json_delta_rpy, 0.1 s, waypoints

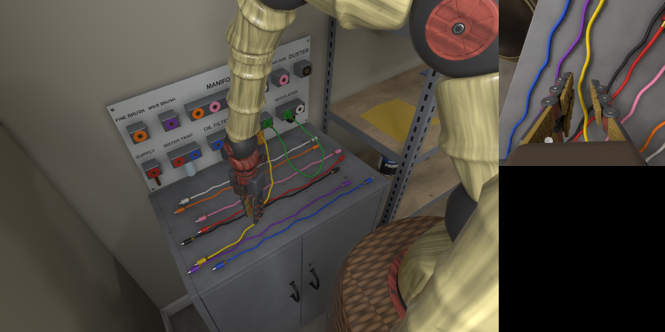R 498 176 59, -3 1 -100, 79 61 -1, 23. Base. Camera -45 309 781, 71 -19 -68, -36 -93 -11

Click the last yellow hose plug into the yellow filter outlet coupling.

{"arm": {"position": {"x": 10.8, "y": -20.7, "z": -20.6}, "rotation": {"roll": 0.1, "pitch": -0.5, "yaw": 3.9}}, "base": {"forward": 0.0, "left": 0.1, "turn_left": 0.0}}
